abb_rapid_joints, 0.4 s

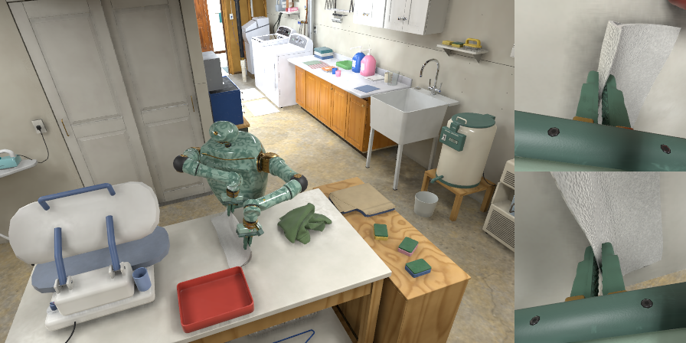R joints 127 -11 -104 96 -105 99 -147, 392 86 58, 15 -17 -97, 61 -76 23, 6. L joints 112 49 -98 89 122 -90 106, 609 261 56, 18 -15 -97, 61 -76 23, 6. Torso joints 216. Base. Camera 1676 755 1162, -80 -31 -51, -31 95 -8
T_ROB_R: MoveAbsJ [126.8,-11.1,-103.5,95.8,-105.0,99.2,-147.2], vmax, fine, tool0;
T_ROB_R: g_MoveTo 6.3;
T_ROB_L: MoveAbsJ [112.2,48.5,-97.6,89.1,121.9,-89.6,105.6], vmax, fine, tool0;
T_ROB_L: g_MoveTo 6.2;
Set_torso [215.8];
Set_base [0.0,0.0,0.0];

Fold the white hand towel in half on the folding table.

T_ROB_R: MoveAbsJ [126.6,-19.6,-105.4,91.9,-106.4,100.3,-144.0], vmax, fine, tool0;
T_ROB_R: g_MoveTo 7.1;
T_ROB_L: MoveAbsJ [108.0,56.9,-95.6,95.8,117.3,-82.3,100.6], vmax, fine, tool0;
T_ROB_L: g_MoveTo 7.0;
